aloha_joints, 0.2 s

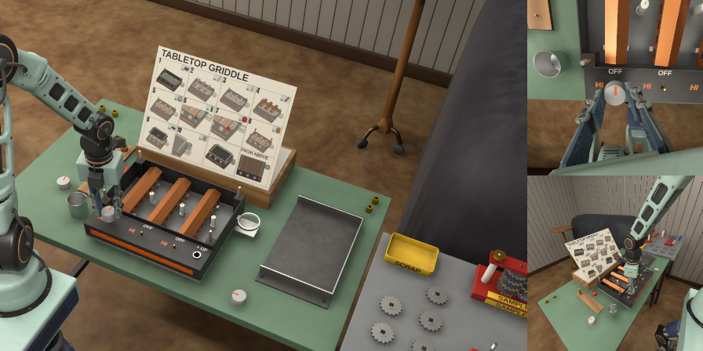R joints -20 14 -25 137 11 31 -28, 350 -18 121, 0 0 -100, 25 -97 0, 35. Torso joints 406. Base. Camera -466 -659 1241, 69 20 -70, 35 -93 8
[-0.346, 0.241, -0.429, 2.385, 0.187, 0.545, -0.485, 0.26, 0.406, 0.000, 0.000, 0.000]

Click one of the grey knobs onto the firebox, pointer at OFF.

[-0.337, 0.254, -0.420, 2.384, 0.197, 0.533, -0.504, 0.19, 0.406, 0.000, 0.000, 0.000]
